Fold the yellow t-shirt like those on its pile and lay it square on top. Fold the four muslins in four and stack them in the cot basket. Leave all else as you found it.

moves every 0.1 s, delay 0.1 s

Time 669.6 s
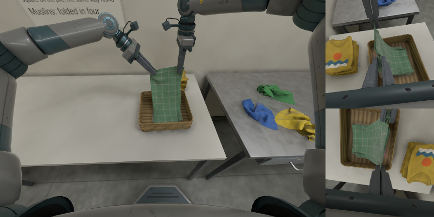C550 R522581387496600499495501600002e585504329 L490582386564577502504499400010e384535326 E500549

R500529516 L499529517
R500529514 L500529514
R500528511e490518510 L500528511
R500525508 L500525507
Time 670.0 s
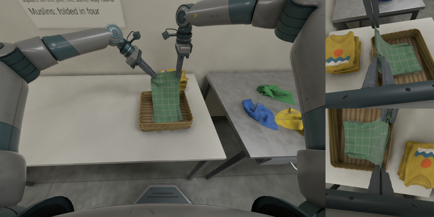C550 R521591394496600499495501600002e583511333 L490592392564577502504499400010e387541329 E500549

R500521505 L499522505
R501518503 L499518503
R501515502 L500514502
R501510501 L501510501
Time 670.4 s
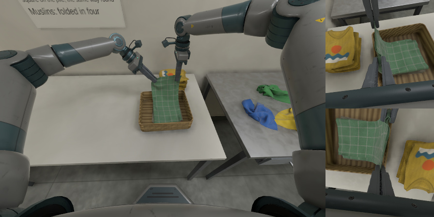C550 R521600396496600499495501600002e581515335 L489601395564577502504500400010e389546330 E500549

R501506500 L501506500
hold
hold
hold
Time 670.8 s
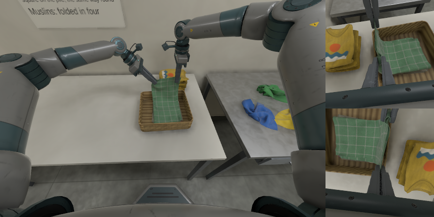C550 R521603397496600500495500600002e581517335 L490604395564577503504500400010e389548330 E500549

hold
hold
R501499499 Le503497501
R502499499 L501500498
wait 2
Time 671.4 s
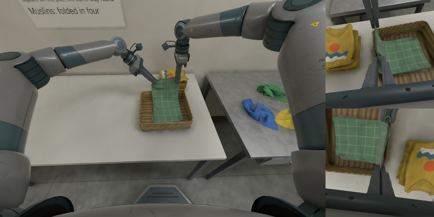C550 R521602397496600499495500600002e581516335 L490603395564577503504500400010e389546330 E500549

L501499499
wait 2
R501500497501500500500 L500499497501500500500
R501499494 L500499494
R501499490502500500500 L500499490502499500500
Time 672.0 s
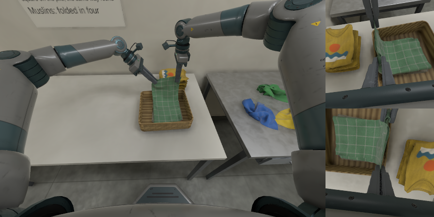C550 R522602397496600500495500600002e581516335 L490603395564577503504500400010e389546330 E500549

R502499486503500500500 L501499486502499500500
R502500480504500500500 L501500481503499500500
R502500476504500500500e514487493 L502500476504499500500
R502501473505501501500e515485491 L502501473505498500500
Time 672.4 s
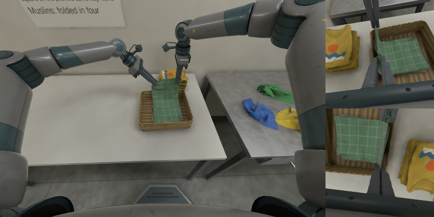C550 R522602393497600503495497600002e585514333 L490603391564576505505502400010e386545328 E500549

R502502472505501501500 L502501472505498500500
R502503471505500501500 L502504471505499501500
R503504471504500500500 L502505471504499501500
R502507471504500500500 L502507471504499501500
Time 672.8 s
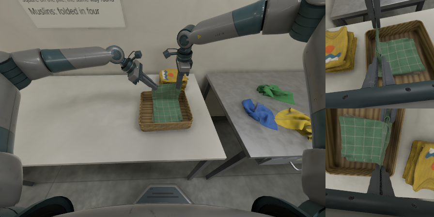C550 R522604384496599509496491599002e590508330 L491605383564576511508508401010e380543324 E500549

R502509471504500500500 L502509471504499500500
R502510472504500501500 L502511471504499500500e491496493
R502512473504500501500 L502512472504499500500
R502514475504500501500e508503499 L502513475503499500500
